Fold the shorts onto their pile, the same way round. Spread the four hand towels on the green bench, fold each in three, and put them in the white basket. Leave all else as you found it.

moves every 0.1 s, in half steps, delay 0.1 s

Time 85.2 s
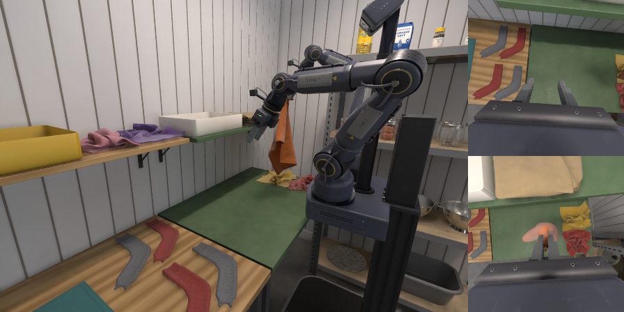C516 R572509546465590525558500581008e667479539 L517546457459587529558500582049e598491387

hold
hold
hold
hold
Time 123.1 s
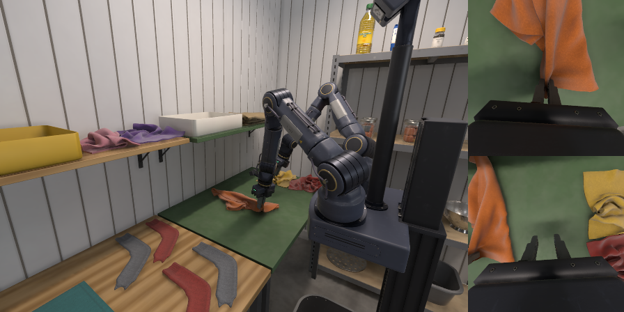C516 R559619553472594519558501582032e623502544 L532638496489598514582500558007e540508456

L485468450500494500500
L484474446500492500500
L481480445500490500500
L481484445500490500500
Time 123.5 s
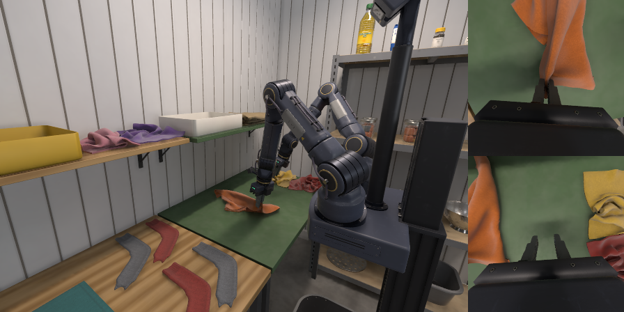C516 R559619553472594519558501582032e623502544 L529632485489598514578500562006e540502449

L479486444499490498500
L479486444500490500500
L477488444500490500500
L480492446500490500500
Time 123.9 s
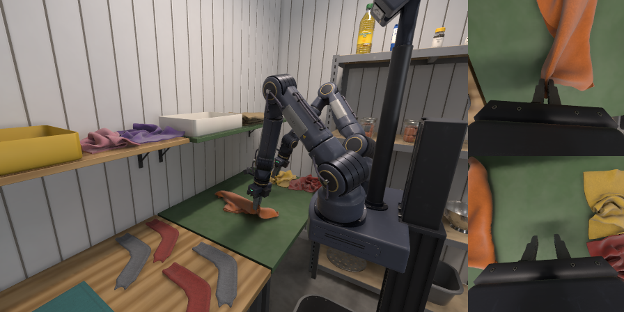C516 R559619553472594519558501582032e623502544 L525630475488598513574500567006e538499443

L478496442498490501500
L477500444498492501500
L478504446500494500500
L477510444500492500500
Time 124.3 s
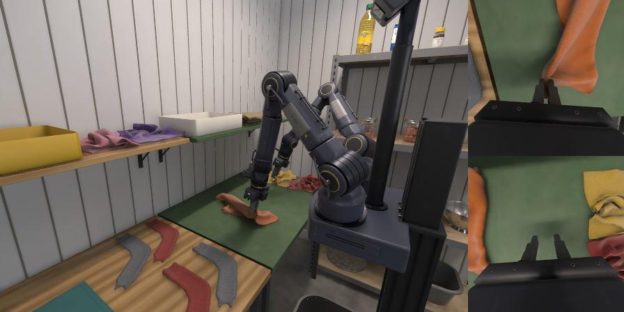C516 R559619553472594519558501582032e623502544 L520629464487599511570501571006e537496438

L477516444500492500500
L478522448500492500500
L480526452500494500500
L483522463501496502500
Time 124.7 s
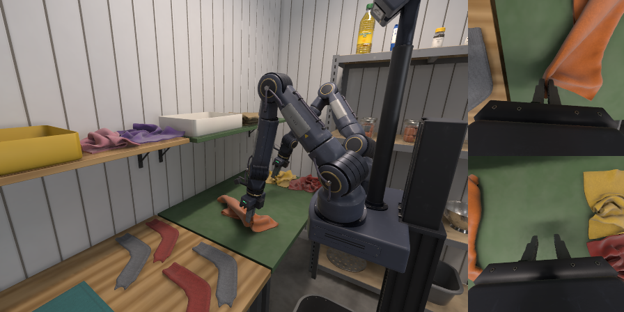C516 R559619553472594519558501582032e623502544 L515633453487599511566500575006e533498437

L489516472501496502500
L495508485
hold
hold
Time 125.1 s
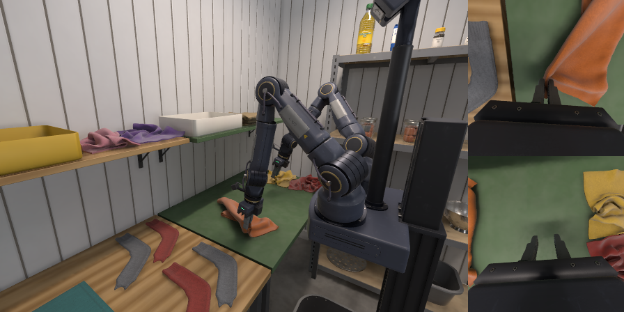C516 R559619553472594519558500582032e623502544 L513636449486598511565500576006e532501440

hold
hold
R502496493501498502500 L501486502
R502492489503496501505 L503472503
R505486484503492503500 L506454506503498501500
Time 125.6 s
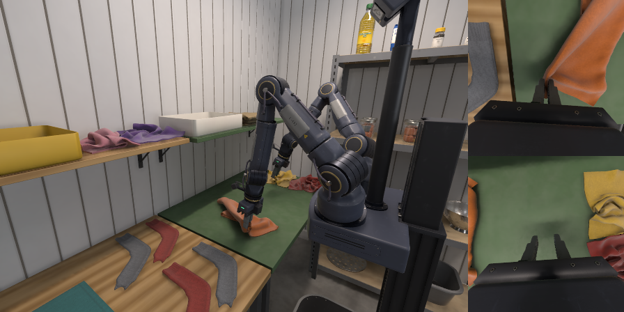C516 R559619552471594519557501582032e623502544 L513635449486598511564501576006e532500439

R506484479503490503509 L507444508503498503500
R505484477502490506500 L508436510503498503500
R504484475502490506513 L508436510503498503500e516462421
R504484475503490503500 L508438510503498503500e517468425
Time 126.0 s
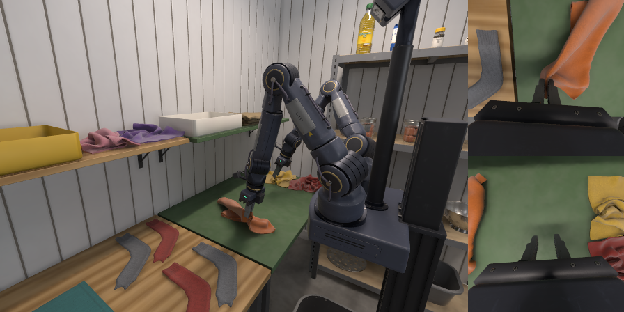C516 R560616548467592519552501586035e625499542 L514623451484598513564500577006e536492427

R504482475503488503508 L508436512503498503500e523470431
R504484475504490505500 L511438513503498503500
R505484477504490505500 L511438513503498503500
R504484473503486508500 L510438516503498503500
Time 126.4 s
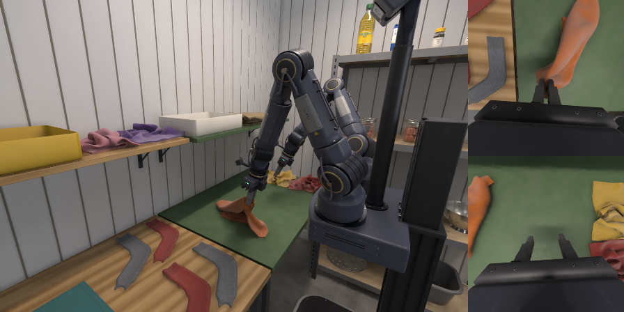C516 R561612543462591519544500590050e628495539 L516608454481597515562500578006e543484409

R502482474503484509504 L510440516503496503500
R502484474503484509500 L510440516504496505500
R502484474503484509500 L510436518504496505500
R501482472504484511500 L509436520504496505500
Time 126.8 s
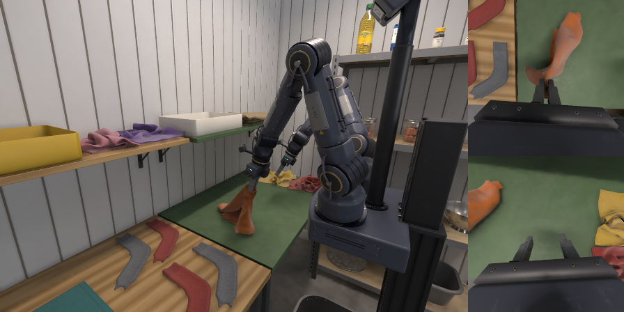C516 R561609538455588516535500594054e631494538 L517597457478596516561500579006e548481402

R501482472504484511505 L509438520506498504500
R503484472503484509500 L511440520504498505500
R501484472503486509500 L511442520504496505500
R501486477501488508500 L508452516504496505500
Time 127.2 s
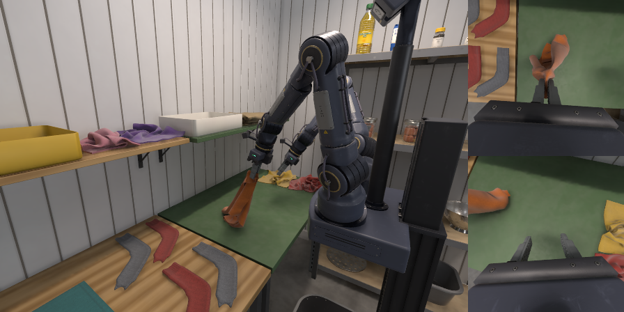C516 R561606533447584513524500597059e637494538 L519584462474595519559500581006e554479395

R501490483500490506500 L506466511
R501494491 L504480505
hold
R501498497
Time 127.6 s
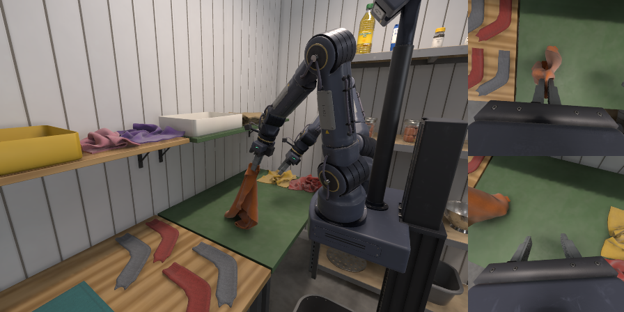C516 R561604530444582510518500598059e640495539 L520578464473594519558500581006e557479391

hold
hold
hold
L502500499
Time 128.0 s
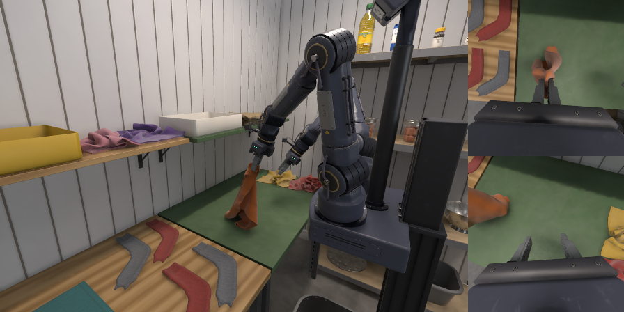C516 R561604530444582510518500598059e640494539 L520578464473594519558500581006e557479391

R504500499
hold
hold
hold
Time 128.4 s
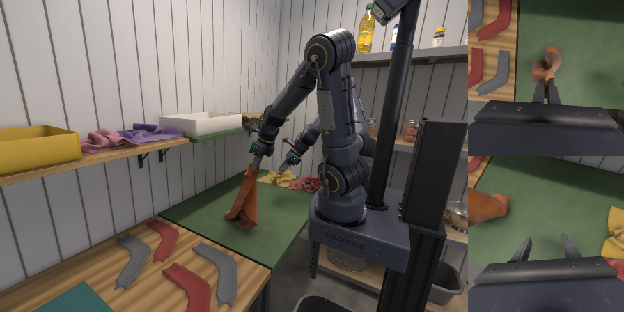C516 R561604530444582510518500598059e640495539 L520578464473594519558500581006e557479392

hold
hold
hold
hold
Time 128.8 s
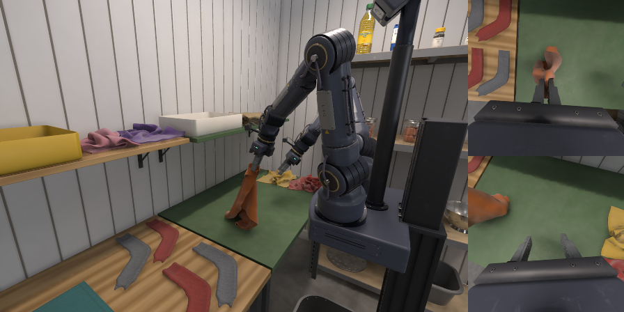C516 R561604530444582510518500598059e640495539 L520578464473594519558500581006e557479392

hold
hold
hold
hold
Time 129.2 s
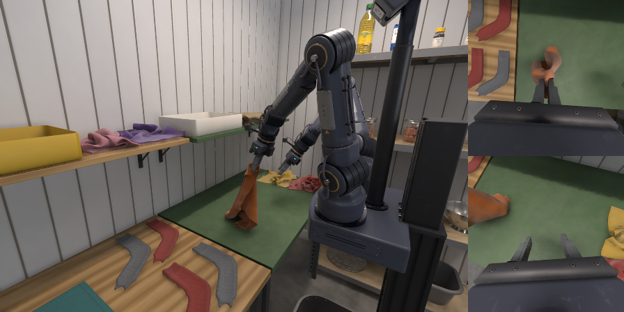C516 R561604530444582510518500598059e640495539 L520578464473594519558500581006e557479392

hold
hold
hold
hold
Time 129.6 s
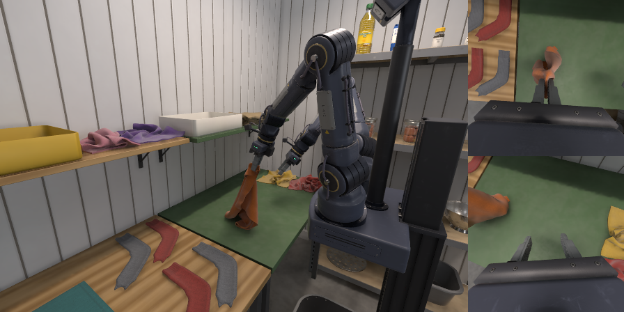C516 R561604530444582510518500598059e640495539 L520578464473594519558500581006e557479392

hold
hold
hold
hold
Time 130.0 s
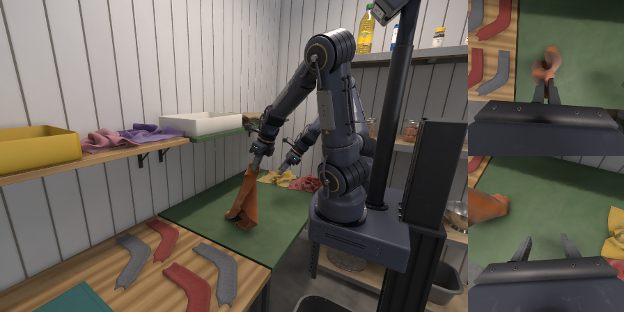C516 R561604530444582510518500598059e640495539 L520578464473594519558500581006e557479392

hold
hold
hold
hold
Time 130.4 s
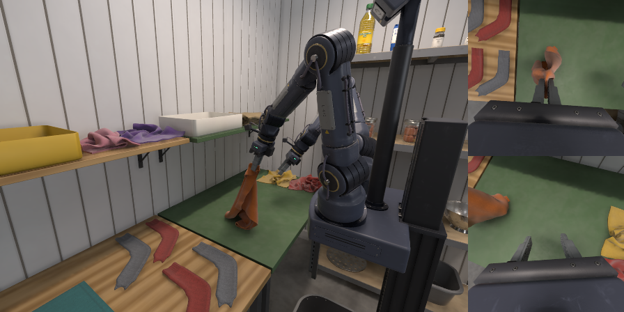C516 R561604530444582510518500598059e640495539 L520578464473594519558500581006e557479392

hold
hold
hold
hold
hold
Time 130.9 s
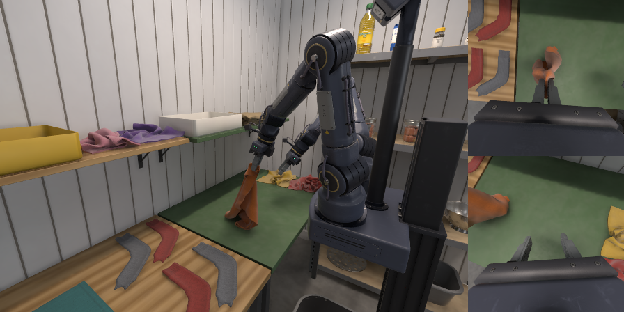C516 R561604530444582510518500598059e640495539 L520578464473594519558500581006e557479392

hold
hold
hold
hold
R499498498 L502486499502498499500
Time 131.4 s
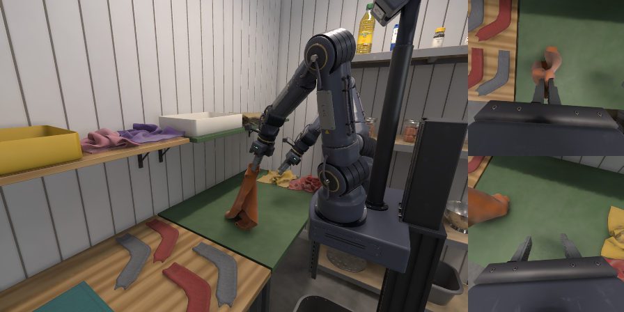C516 R561604530444582510518500598059e640495539 L520578464473594519558500581006e557479392

R499498496500498500500 L502472499502496499500
R500496494499496498500 L502456499502494499500
R500494494497494497500 L501444502502492499500
R500494494497492497500 L501440504504490499500
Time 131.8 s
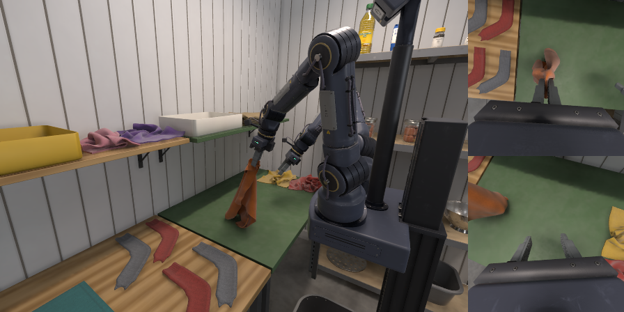C516 R561604529444583509516501599059e640494538 L520572464473594520555499583006e558478389

R500494494497492497500 L500440506504490499500
R501494491497494497500 L500440506504490499500
R499492492497492497500 L498440507504488499500
R501494489497490497500 L499442509504486499500
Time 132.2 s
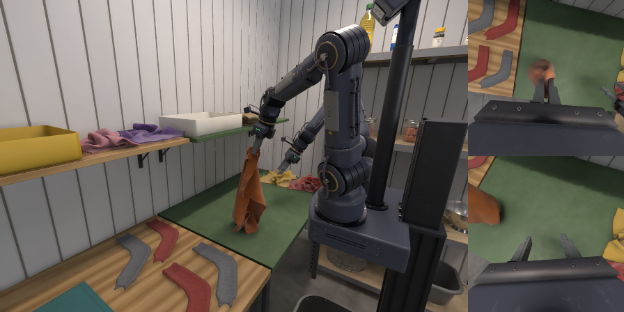C516 R561603528446584504512503599059e638490533 L520560466472594520549496587006e561479385

R499492492497488499500 L501448508505484496500
R500490494496486501500 L501460508506478494500
R500492494497484503500 L500474506506474494500
R502494493497482503500 L502480506504472494500
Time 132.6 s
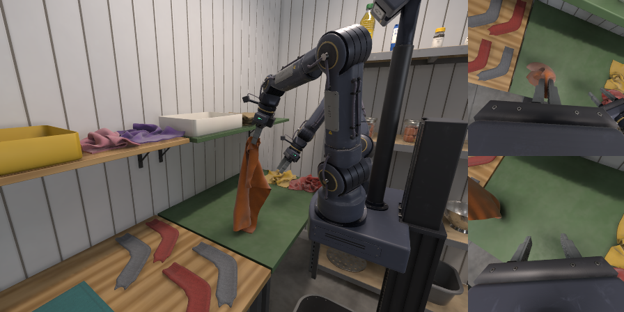C516 R561601527446584496502506600059e633485525 L520550468473594520537491593006e561479384

R502496493497482503500 L502480506504472494500
R501494491497482503500 L500480506506470494500
R503494491497482503500 L500482506506470492500
R504492492497480505500 L501482508506470492500
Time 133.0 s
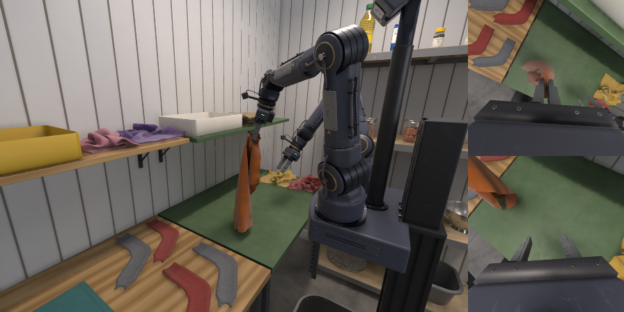C516 R561601525445583487489508599059e632485524 L520546469473595518516486598006e560478386

R502494493497482505500 L502482506506472494500
R502494493497482505500 L502484506506472494500
R503494491497482503500 L502484506506472492500
R504494492497480503500 L501488508506472492500
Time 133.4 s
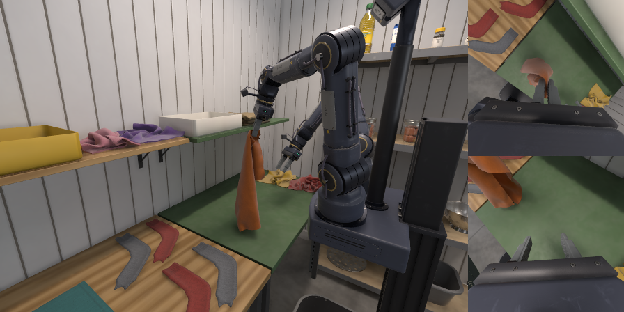C516 R561599524445580477473509596059e632485525 L520543471476596516492482598006e559478388

R504494492497482505500 L501488508506472494500
R504496492497482505500 L502490506506472494500
R504496492497482503500 L503492503506472494500
R502496493497482503500 L501494504506470492500
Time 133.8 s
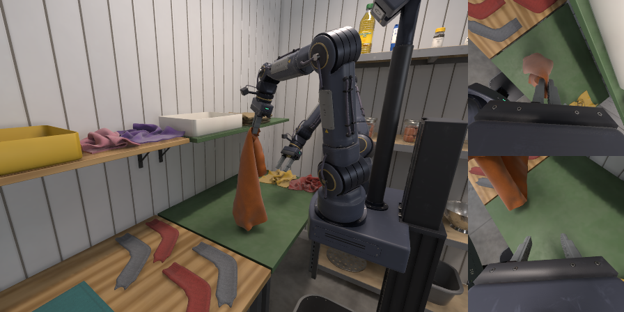C516 R561599523446578469462510592059e632486526 L520541473477596515474479594006e559478390

R502496493497482505500 L501496504506472492500
R502496493498482507500 L501498504504472494500
R502496493498482507500 L503500503504470494500
R501496491499484509500 L503502503504470494500
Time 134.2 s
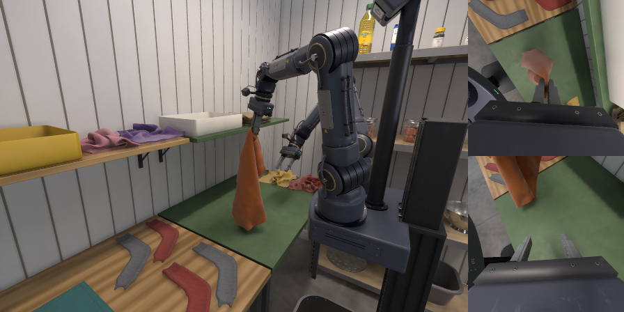C516 R562598522448576461450510586059e631487528 L520541474479597514454477586006e558478392

R502498493499484509500 L501504502504470494500
R502498493499484509500 L501506502504472494500
R500496494498484507500 L503506501504472494500
R501496491498484507500 L503508501504470494500
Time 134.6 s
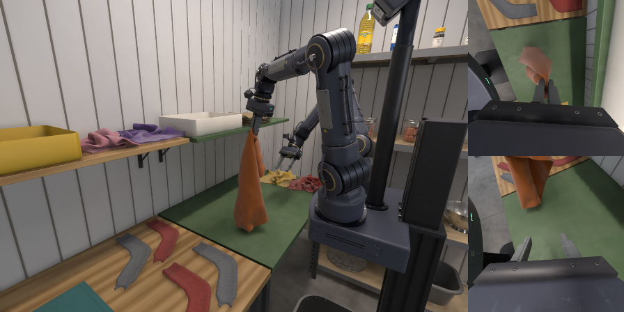C516 R562598520448572454440508579059e630489530 L520542475480597513436477573006e558478394

R501498491499484509500 L503510501502470493500
R502498493499484509500 L503512501502472493500
R500498494498484507500 L501512502504472494500
R500496494498484507500 L503514501504470494500
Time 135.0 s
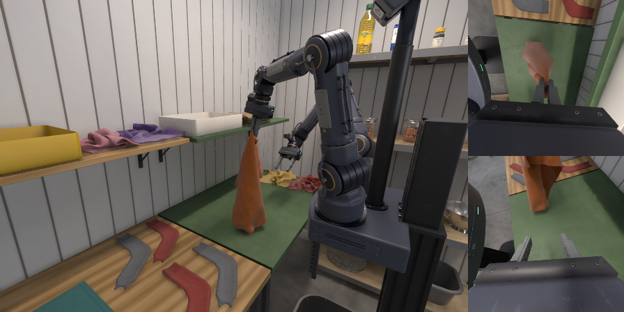C516 R562597519450569447430505572059e629490532 L520544476482598511421479558006e557478396

R501496491499484509500 L502516499504470494500
R501498491499484509500 L503518501504470494500
R502498493498484507500 L503520501504472494500
R501498496499486504500 L502518499503476495500
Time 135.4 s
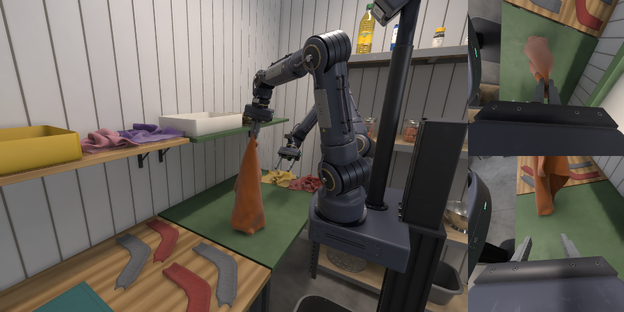C516 R561597518454565440422501562059e627493535 L520549477484598510409482537006e557478398

R501498496499490504500 L501514497501482496500
hold
hold
hold
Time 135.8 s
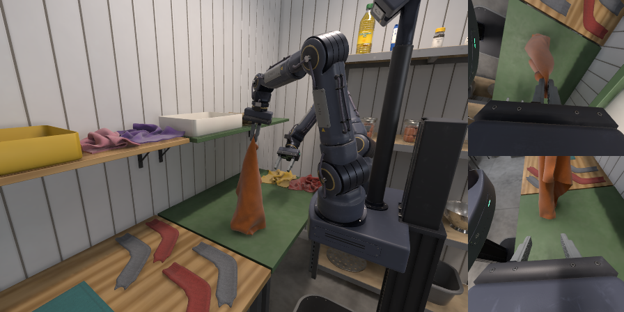C516 R561597518455564438419500558059e626494536 L520551476486599509406484529006e557478399

hold
hold
hold
hold
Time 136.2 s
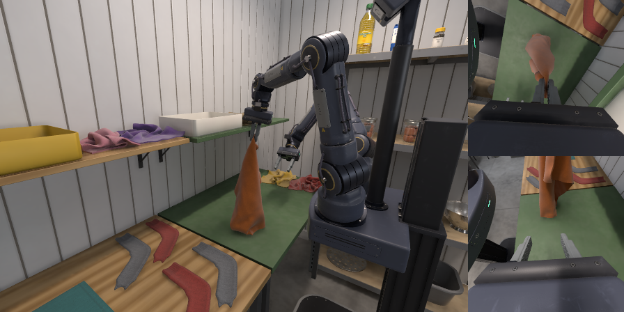C516 R561597518455564438419500558059e626494536 L520551476486599509406483530006e557478399

L502498499500498500500
hold
hold
hold
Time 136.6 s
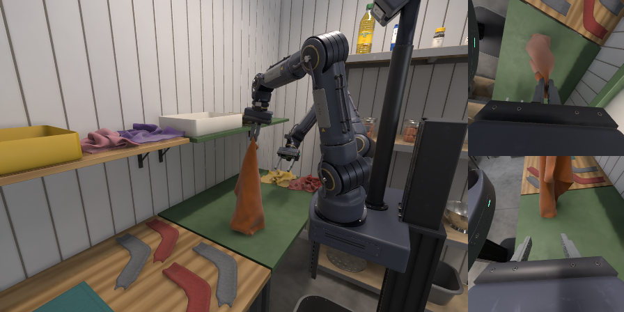C516 R561597518455564438419500558059e626494536 L520551477486599509406484529006e557478399

hold
hold
hold
hold
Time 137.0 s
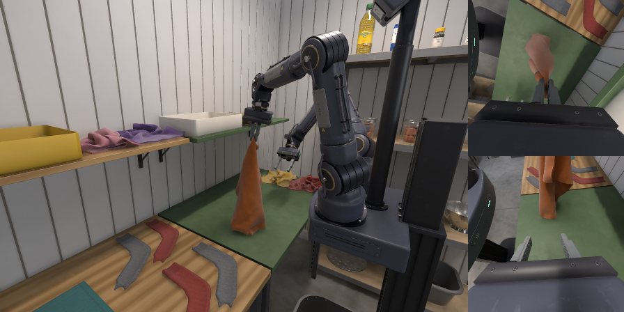C516 R561597518455564438419500558059e626494536 L520551477486599509406484529006e557478399

hold
hold
hold
hold
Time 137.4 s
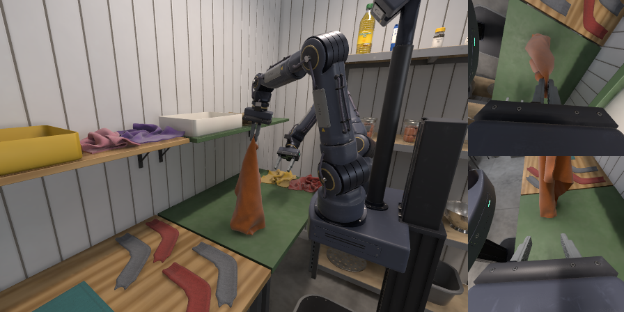C516 R561597518455564438419500558059e626494536 L520551477486599509406484529006e557478399

hold
hold
R497498492500498500500 L501500497501506502500
R491496486499496503497 L501498497499514503500
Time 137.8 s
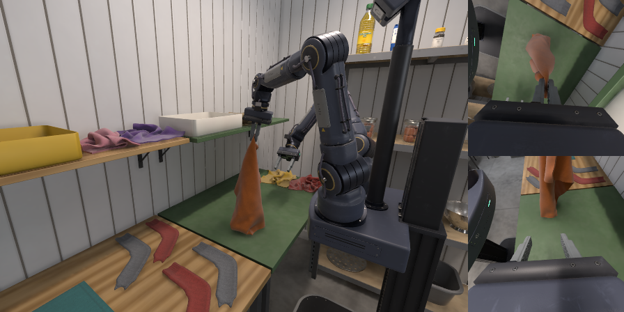C516 R561597517455564438419500558059e626494536 L520551477485598509406483530006e557478399

R484494478499494503500 L501498496498522501500
R478492474498494501500 L501498497496526501500
R477492470498494501500 L501498497497528503500
R477492470497494503495 L501498497497530503500
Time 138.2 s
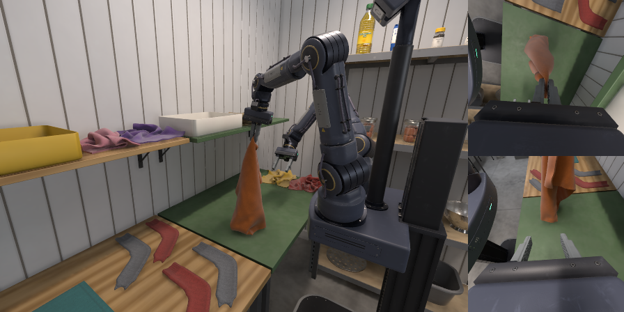C516 R558596513457563435417500555056e624494536 L520551477486599510412483544006e556478399

R478494472497494503500 L501498497497530503500
R478492472498494501500 L501498497497530503500
R478492472498494501500 L501496497495530504500
R477492470499494503496 L501496497495530504500
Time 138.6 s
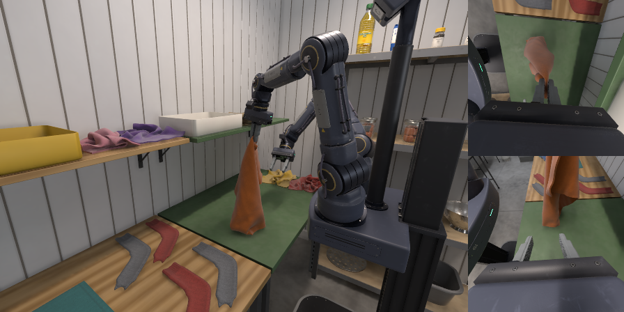C516 R553595508459561432414500551053e621495536 L520551476486598510424482562006e556478398

R477494470497494503500 L502498499497530503500
R478492472496494501500 L502498499496530501500
R478492472498494501500 L501498497496530501500
R478492472499494503497 L501498497497530503500
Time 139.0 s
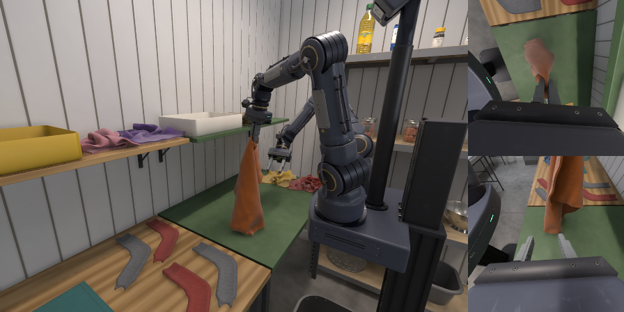C516 R548593502462559429412500547049e617496535 L520550477486599510440483578006e556478398

R478492472497494503500 L503498497497530503500
R478492474496494501500 L501498497495528504500
R482494477498496501500 L502498499497524503500
R487496481 L502498499499518503500
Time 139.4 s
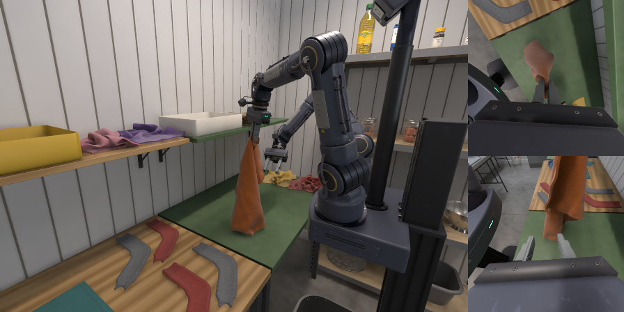C516 R543592496465558426410500543046e612497534 L520550476486598510457485589006e555478398

R494496489500498500500
R501498496
hold
hold
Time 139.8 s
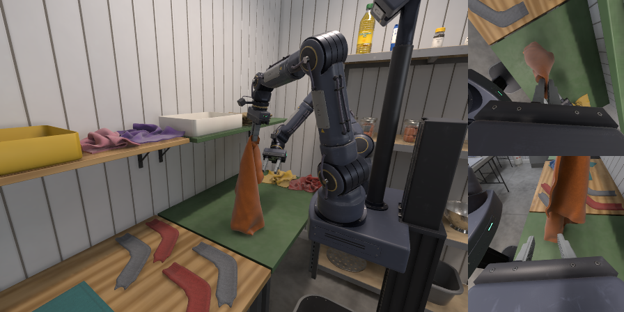C516 R542592495465558426409500542046e611497534 L520550476486598511463485592006e555478398

hold
hold
hold
hold
hold
